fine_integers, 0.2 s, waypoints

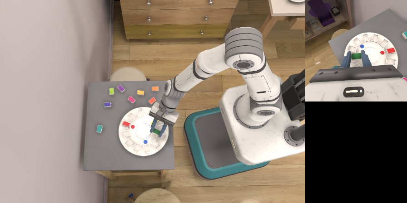R 491 -7 877, 44 48 -76, 76 -65 2, 31. Base. Camera 570 260 2072, -7 -32 -95, -97 24 0
49093,-667,87681,-24618,-11427,-9335,3100,0,0,0

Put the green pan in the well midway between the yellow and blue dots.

47683,420,86219,-23420,-12185,-9496,2661,-1,0,0
